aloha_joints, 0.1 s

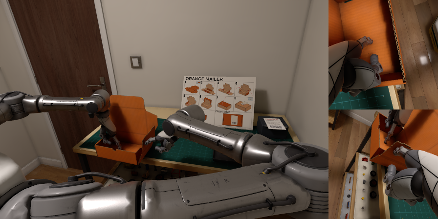R joints 54 81 -54 130 91 -49 -5, 535 -239 934, 1 1 -100, 43 90 1, 0, tips 28 89 96, 28 156 103, 6 44 69, -10 41 63. L joints 80 44 -75 101 88 -87 3, 604 133 904, -22 59 -78, -27 73 63, 0, tips 29 -91 94, 29 -158 100, 6 -43 69, -11 -41 63. Torso joints 664. Base. Camera -42 -444 1419, 86 30 -41, 29 -95 -7
[1.397, 0.760, -1.314, 1.762, 1.541, -1.516, 0.058, 0.00, 0.029, -0.091, 0.094, 0.029, -0.158, 0.100, 0.006, -0.043, 0.069, -0.011, -0.041, 0.063, 0.936, 1.407, -0.945, 2.261, 1.588, -0.860, -0.092, 0.00, 0.028, 0.089, 0.096, 0.028, 0.156, 0.103, 0.006, 0.044, 0.069, -0.010, 0.041, 0.063, 0.664, 0.000, 0.000, 0.000]

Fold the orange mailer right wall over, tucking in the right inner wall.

[1.409, 0.728, -1.350, 1.729, 1.540, -1.562, 0.066, 0.00, 0.029, -0.091, 0.095, 0.024, -0.148, 0.111, 0.006, -0.043, 0.069, -0.011, -0.041, 0.063, 1.069, 1.257, -0.962, 2.181, 1.645, -1.025, -0.144, 0.00, 0.029, 0.090, 0.095, 0.032, 0.155, 0.104, 0.006, 0.043, 0.069, -0.011, 0.040, 0.064, 0.663, 0.000, 0.000, 0.000]
